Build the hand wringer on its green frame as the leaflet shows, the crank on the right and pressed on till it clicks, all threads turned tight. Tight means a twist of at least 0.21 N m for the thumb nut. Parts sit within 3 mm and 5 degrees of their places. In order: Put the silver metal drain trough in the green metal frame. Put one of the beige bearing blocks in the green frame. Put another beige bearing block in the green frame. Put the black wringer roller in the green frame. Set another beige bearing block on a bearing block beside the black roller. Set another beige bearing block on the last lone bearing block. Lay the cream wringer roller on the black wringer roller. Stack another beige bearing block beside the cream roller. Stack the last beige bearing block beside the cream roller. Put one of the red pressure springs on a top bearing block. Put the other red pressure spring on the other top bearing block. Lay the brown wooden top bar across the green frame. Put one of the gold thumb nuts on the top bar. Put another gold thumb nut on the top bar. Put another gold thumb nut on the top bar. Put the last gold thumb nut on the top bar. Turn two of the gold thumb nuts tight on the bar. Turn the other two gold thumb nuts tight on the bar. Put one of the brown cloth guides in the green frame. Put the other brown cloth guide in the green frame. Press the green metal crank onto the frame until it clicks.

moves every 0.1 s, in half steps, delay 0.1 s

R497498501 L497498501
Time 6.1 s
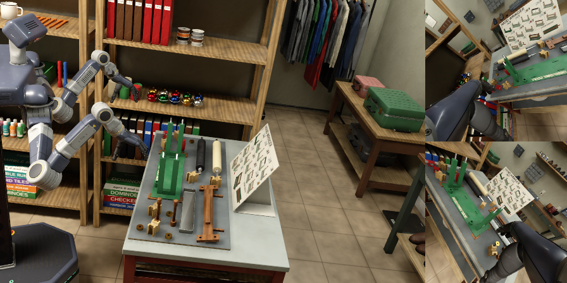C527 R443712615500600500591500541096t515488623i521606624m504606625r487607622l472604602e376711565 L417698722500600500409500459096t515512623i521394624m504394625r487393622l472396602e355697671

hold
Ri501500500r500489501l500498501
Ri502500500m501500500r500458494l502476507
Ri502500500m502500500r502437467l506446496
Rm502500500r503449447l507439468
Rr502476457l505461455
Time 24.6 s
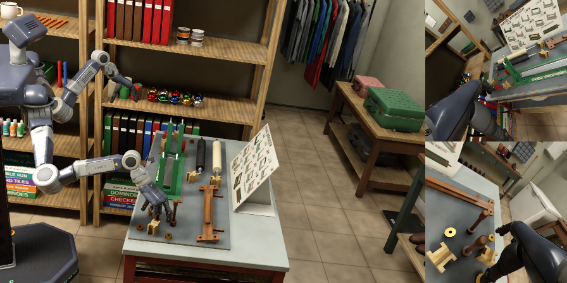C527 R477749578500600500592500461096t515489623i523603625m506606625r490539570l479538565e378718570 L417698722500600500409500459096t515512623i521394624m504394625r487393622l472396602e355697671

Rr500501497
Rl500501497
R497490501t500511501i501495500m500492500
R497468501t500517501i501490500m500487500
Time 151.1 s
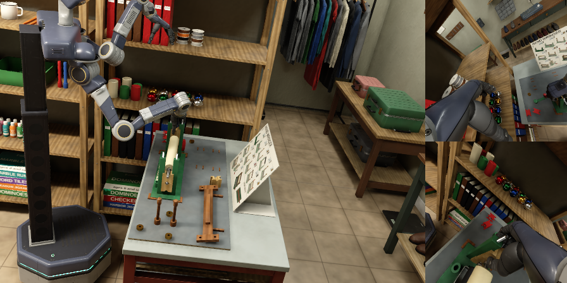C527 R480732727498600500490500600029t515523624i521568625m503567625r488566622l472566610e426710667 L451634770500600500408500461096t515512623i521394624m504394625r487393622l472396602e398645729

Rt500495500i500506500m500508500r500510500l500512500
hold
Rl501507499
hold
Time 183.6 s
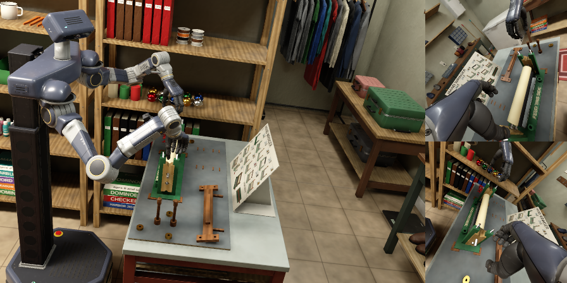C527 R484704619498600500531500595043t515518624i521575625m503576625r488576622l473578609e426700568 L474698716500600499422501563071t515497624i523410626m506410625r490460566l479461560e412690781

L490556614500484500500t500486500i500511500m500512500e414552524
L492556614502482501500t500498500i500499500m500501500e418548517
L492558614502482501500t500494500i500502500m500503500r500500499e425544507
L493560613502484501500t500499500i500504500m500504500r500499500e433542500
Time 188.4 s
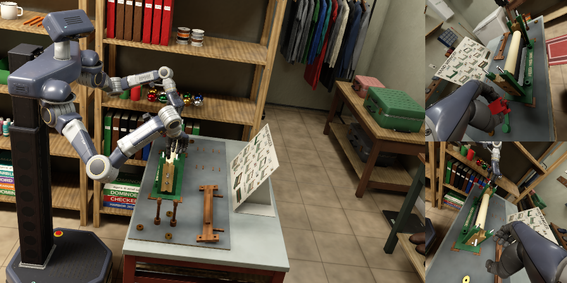C527 R484704619498600500531500595043t515518624i521575625m503576625r488576622l473578609e426700568 L477722746500600500444500583014t515469623i524439625m506440625r490458556l478458551e400701783

L517420430500552500500e589438482
L517430439498546499500e579444477
L514442451498538499500
L507464463500528500500
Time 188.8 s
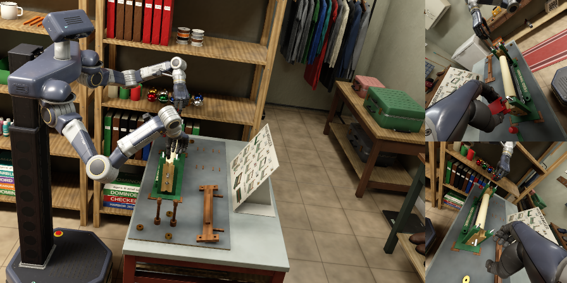C527 R484704619498600500531500595043t515518624i521575625m503576625r488576622l473578609e426700568 L482706731500600500479500598014t515469623i524439625m506440625r490458556l478458551e417689778

L504486475500520500500
L502516487
L500538496500502500500
L498544499
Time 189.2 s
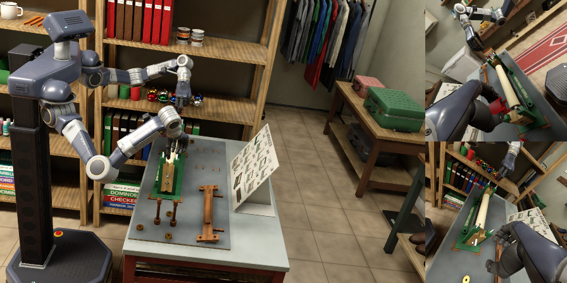C527 R484704619498600500531500595043t515518624i521575625m503576625r488576622l473578609e426700568 L483707727500600500492500600014t515469623i524439625m506440625r490458556l478458551e420690776

L497540501
L497536501e491516500
L496530498
L496516498t501484495r500499500
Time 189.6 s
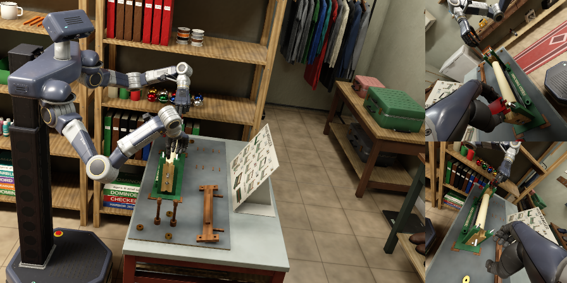C527 R484704619498600500531500595043t515518624i521575625m503576625r488576622l473578609e426700568 L483714727500600500491500600014t515469623i524439625m506440625r490458556l478458551e418694776

hold
hold
hold
hold
hold
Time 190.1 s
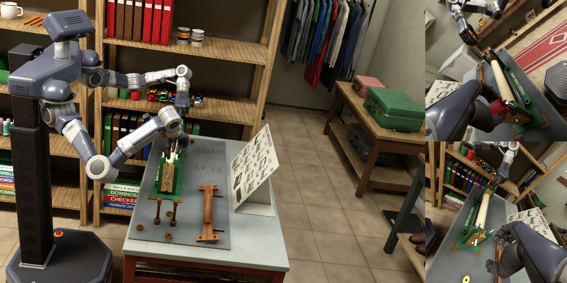C527 R484704619498600500531500595043t515518624i521575625m503576625r488576622l473578609e426700568 L483716727500600500491500600014t515469624i524439625m506440625r490457556l478458550e418694776

hold
L497500501500502500500
L497500501498504499500
L497500501
L497502501498502499500
L497502501498504499500
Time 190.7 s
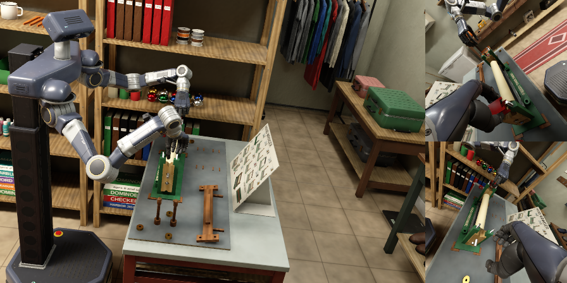C527 R484704619498600500531500595043t515518624i521575625m503576625r488576622l473578609e426700568 L483716727501600499493501600014t515469624i524439625m506440625r490457556l478458550e417695776

L497502501498504499500
L497504501498504499500
L496506500
L496506500
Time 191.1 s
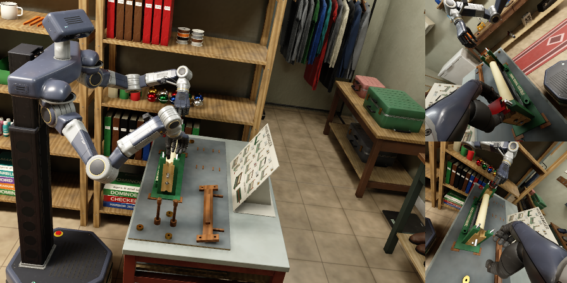C527 R484704619498600500531500595043t515518624i521575625m503576625r488576622l473578609e426700568 L483718727501600497496503600014t515469624i524439625m506440625r490457556l478458550e417696775

L497508501
L498506499
hold
hold
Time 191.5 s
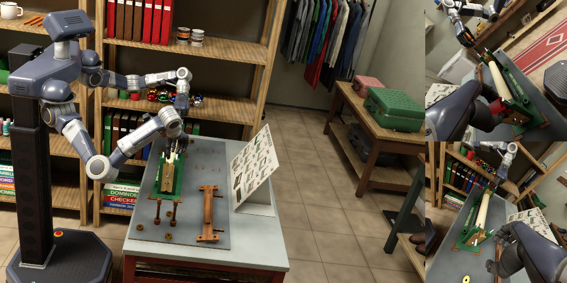C527 R484704619498600500531500595043t515518624i521575625m503576625r488576622l473578609e426700568 L483719727501600498496503600014t515469624i524439625m506440625r490457556l478458550e417697775

hold
L498504499
L498510499499500497500
L498514499
L497512501t500488496i499507498m500506497
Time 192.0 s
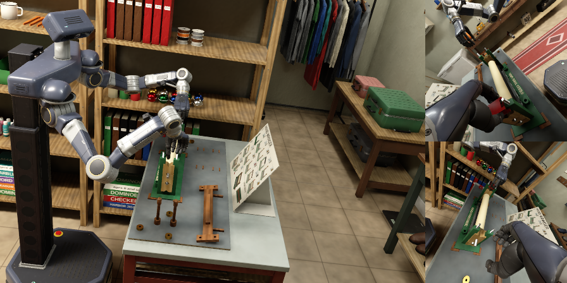C527 R484704619498600500531500595043t515518624i521575625m503576625r488576622l473578609e426700568 L483721727502600497496503600014t515469624i524439625m506440625r490457556l478458550e416698775

Lt500496499i500502499m500502499
L498500499t500501500i500499500m500499500
Lt500502500i500498500m500498500
Lt500503500i500497500m500497500
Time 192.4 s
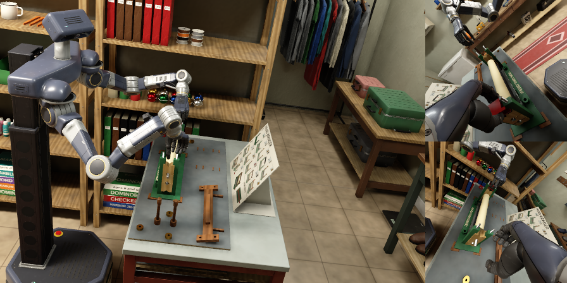C527 R484704619498600500531500595043t515518624i521575625m503576625r488576622l473578609e426700568 L483722727502600497496503600017t515471624i524438625m506438625r490457556l478458550e416699775

Lt500504500i500496500m500496500
Lt500511500i500489500m500489500r500502504l501502503
Lt500511500r500501503l500501503
Lm500493500r500502507l501502506
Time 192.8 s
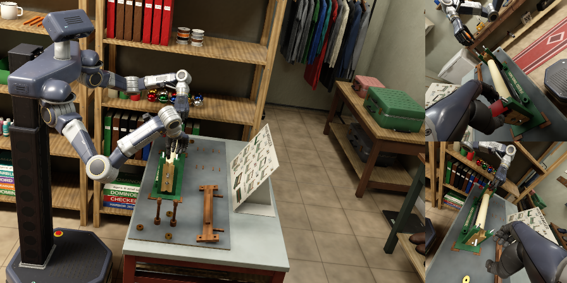C527 R484704619498600500531500595043t515518624i521575625m503576625r488576622l473578609e426700568 L483722727502600497496503600037t515480624i524428625m506428625r490459559l478459553e416699775

Lt500501500l500501503
R497498496 L498496499r500500504l501502503
R498498481 L496476500r500500502l501501503
R496498462e488492480 L496454500t500500501i500498500m500498500r500500502e511472505
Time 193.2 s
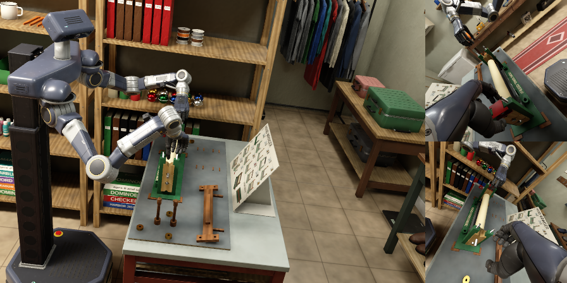C527 R484704618498600500531500595043t515518624i521575625m503576625r488576622l473578609e426700568 L483721727502600497496503600041t515482624i524426625m506426625r490459564l478461557e416698775

R496500442e479484467 L496438500e515462505
R496498424e473476460 L496430500r500500501l500500501e517460502
R497498422e475478465 L498438499r500500501
R497498431e482486478 L498456499
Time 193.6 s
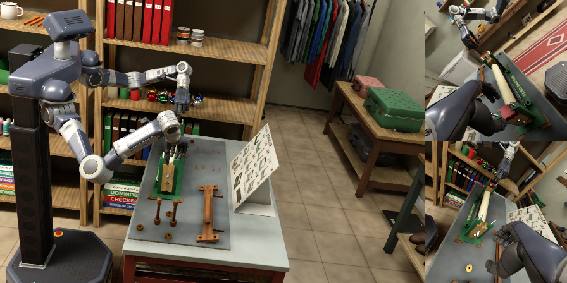C527 R484704604498600500531500595043t515518624i521575625m503576625r488576622l473578609e420696560 L482708727502600497496503600043t515482625i524424625m506424625r490459565l479461559e419690776

R498500450e485484481 L497478501
R499498466e485480481
R497498483e493482487
hold
